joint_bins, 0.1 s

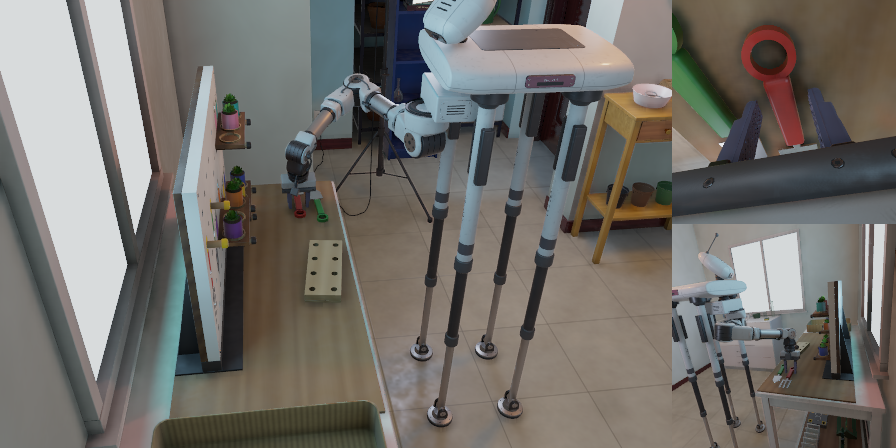R joints 67 98 -103 125 -98 86 -35, 630 -93 30, 1 -22 -98, 100 5 0, 46. Torso joints 619. Base. Camera 669 1679 1116, -8 -83 -55, -100 9 0

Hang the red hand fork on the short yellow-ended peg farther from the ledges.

127 128 127 128 127 128 129 15 128 128 128 128
